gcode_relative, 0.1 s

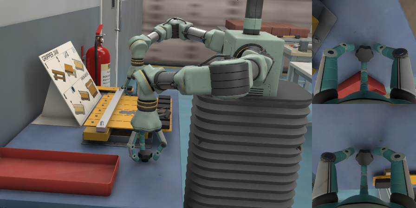R 475 -257 26, 0 0 -100, 83 -56 0, 54, tips 0 -35 147, 30 17 147, -30 17 147. L 386 375 23, 0 0 -100, -97 25 0, 53, tips 0 35 146, 30 -17 147, -30 -17 146. Base. Camera 329 1415 516, 3 -95 -30, -100 -5 5

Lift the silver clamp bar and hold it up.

T1 G91 G1 X0.0 Y0.0 Z0.0 A0.0 B0.0 C0.0 S54.0
T2 G91 G1 X0.0 Y0.0 Z0.0 A0.0 B0.0 C0.0 S53.4
